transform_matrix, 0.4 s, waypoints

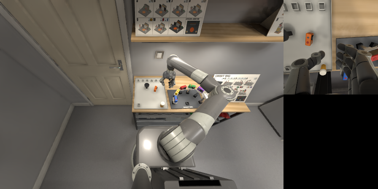R 625 -106 144, -3 -6 -100, -8 -99 6, 36, tips 0 -31 176, 30 28 178, 0 29 179, -30 29 178. Base. Camera 10 156 895, 55 -1 -84, -1 -100 0
matrix: 0.996 -0.083 -0.027 0.625 -0.084 -0.995 -0.055 -0.106 -0.022 0.058 -0.998 0.144; gripper: 0.036; thumb: 0.000 -0.031 0.176; index: 0.030 0.028 0.178; middle: 0.000 0.029 0.179; ring: -0.030 0.029 0.178
base: 0.000 0.000 0.000

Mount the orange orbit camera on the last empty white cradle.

matrix: 0.990 -0.138 -0.021 0.633 -0.139 -0.989 -0.045 -0.066 -0.015 0.047 -0.999 0.097; index: 0.030 0.029 0.178
